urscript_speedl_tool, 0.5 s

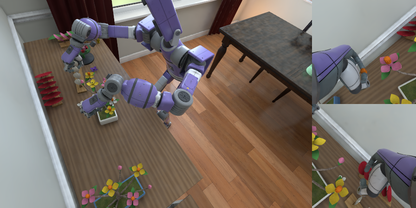R -373 665 642, -1 100 0, -67 -1 -74, 12, tips 17 28 107, 18 66 108, 6 44 74, -10 40 66. L -232 690 389, -8 100 -4, 91 9 41, 3, tips 18 -33 106, 18 -59 107, 6 -44 71, -10 -41 63. Base. Camera 923, 9 83 56, 99 -11 0

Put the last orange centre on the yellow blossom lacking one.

speedl(in_tool([0.000, 0.000, 0.000, 0.00, 0.00, 0.00]), a=5) # right
rq_move(224) # right
set_thumb([0.000, 0.000, 0.000]) # right
set_index([0.000, 0.000, 0.000]) # right
set_middle([0.000, 0.000, 0.000]) # right
set_ring([0.000, 0.000, 0.000]) # right
speedl(in_tool([0.195, 0.039, -0.114, 0.00, 0.02, 0.13]), a=5) # left
rq_move(255) # left
set_thumb([-0.001, 0.000, 0.001]) # left
set_index([-0.001, 0.000, 0.001]) # left
set_middle([0.001, 0.000, -0.008]) # left
set_ring([0.000, -0.001, -0.005]) # left
set_base([0.000, 0.000, 0.000])
